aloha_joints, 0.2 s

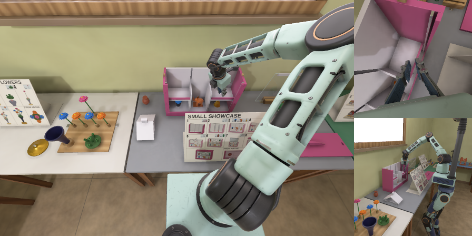R joints 44 52 53 107 94 -57 113, 573 -135 208, 24 -36 -90, -83 -55 -1, 17. Torso joints 405. Base. Camera -9 134 809, 56 -1 -83, -1 -100 0
[0.766, 0.906, 0.932, 1.872, 1.648, -0.986, 1.964, 0.12, 0.405, 0.000, 0.000, 0.000]

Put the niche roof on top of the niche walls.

[0.808, 0.870, 0.952, 1.938, 1.600, -0.914, 1.871, 0.12, 0.405, 0.000, 0.000, 0.000]
